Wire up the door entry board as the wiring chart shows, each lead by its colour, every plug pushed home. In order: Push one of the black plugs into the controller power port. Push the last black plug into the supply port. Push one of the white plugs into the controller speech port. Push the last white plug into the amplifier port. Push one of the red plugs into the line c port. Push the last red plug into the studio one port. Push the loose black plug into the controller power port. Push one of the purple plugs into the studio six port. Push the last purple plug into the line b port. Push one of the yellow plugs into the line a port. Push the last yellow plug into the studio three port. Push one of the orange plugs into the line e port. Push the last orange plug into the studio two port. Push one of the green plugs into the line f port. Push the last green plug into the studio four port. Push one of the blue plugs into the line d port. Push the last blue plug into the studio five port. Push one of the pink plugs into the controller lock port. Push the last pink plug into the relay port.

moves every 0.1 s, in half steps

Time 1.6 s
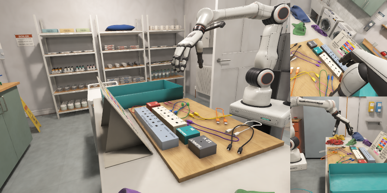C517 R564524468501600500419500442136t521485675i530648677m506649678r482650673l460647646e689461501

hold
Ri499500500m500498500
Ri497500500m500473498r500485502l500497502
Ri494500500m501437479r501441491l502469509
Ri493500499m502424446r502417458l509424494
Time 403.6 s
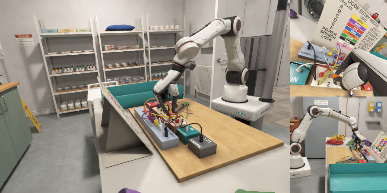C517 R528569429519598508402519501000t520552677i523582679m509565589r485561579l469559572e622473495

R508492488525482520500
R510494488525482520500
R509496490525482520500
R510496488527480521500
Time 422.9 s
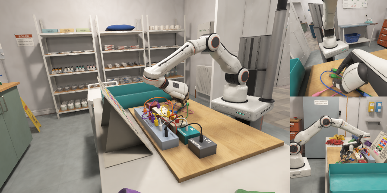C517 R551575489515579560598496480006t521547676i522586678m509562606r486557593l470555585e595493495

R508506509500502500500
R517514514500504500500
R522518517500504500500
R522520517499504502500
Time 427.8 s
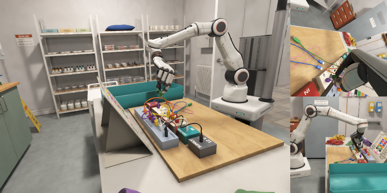C517 R518554468466590474563501422001t522550677i523579678m509564589r486560580l469559572e615471520

R440500458463528533500
R438506458465532531500
R444512464470532529500
R451518470475530526500
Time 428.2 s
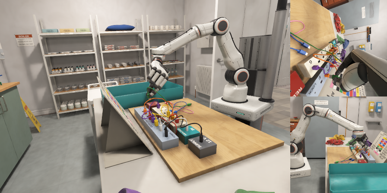C517 R503554458441572464544492411001t522550677i523579678m509564589r486560580l469559572e618470520

R464530481483524520500
R476538489491518514500t501519493
R487540496495512509500
R496538499
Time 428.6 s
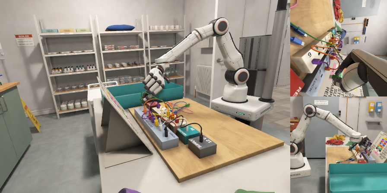C517 R496560456429563468533489406000t522550676i523579678m509564589r486560580l469559572e616471519

R502530501499502502500
R502518499t501514496i502487496m500500499r500501499
R502508499t500509498i501492498
hold
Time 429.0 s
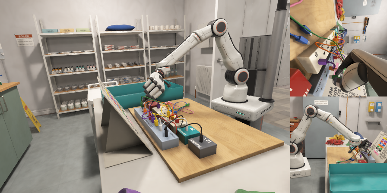C517 R495566456428562469531489406001t522550677i523580678m509565589r486561579l469559572e614472519

Ri501491497
Ri501490497
R504500501
R505502504498500499500
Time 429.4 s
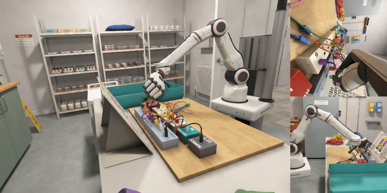C517 R495566456428562469531489406001t522549677i523580679m509564589r486561579l469559572e614472519

R505504504494500498500
R503506503492500498500
R503508503494500498500
R503508505496500501500
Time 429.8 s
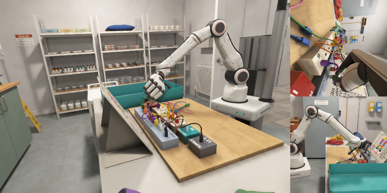C517 R496568456429562467531485406001t521549677i523580679m509564589r486561579l469559572e613472519

R501506502
R502506501
R502506501
R502508501
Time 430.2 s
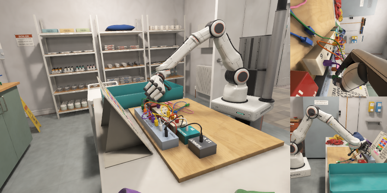C517 R496570456429561466531484406001t521549677i523580679m509564589r486561579l469559572e612473519

R502508501
Rt501511497i502489497
Rt501513497i502487496
Rt502515496i503485495
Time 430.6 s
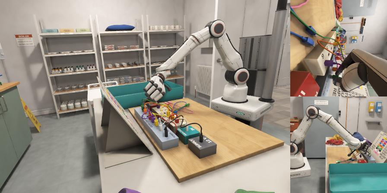C517 R496571456429561466531484406001t521550677i523580679m509564588r486561579l469559572e611473519

Rt502517495i503483494
Rt503523492i504477491m500499501r499500501l500500501
R500502500499500498500t504534486i506466484m500499502
R499502502497500497500t505539483i507461481m500500501
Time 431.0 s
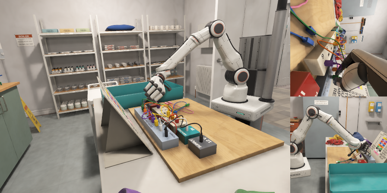C517 R496571456429561465531483406000t520551677i523580679m509564589r485561580l468559573e611473519

R499506502494500498500
R499508502494500498500r500500499
R500512500496500499500m500500499
R500510500
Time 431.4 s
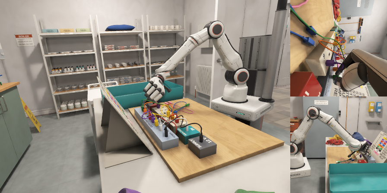C517 R496572456430561463531479407000t520552676i523580679m509564589r485561580l468559573e609474520

R502512501
R500514500
R500514500
hold
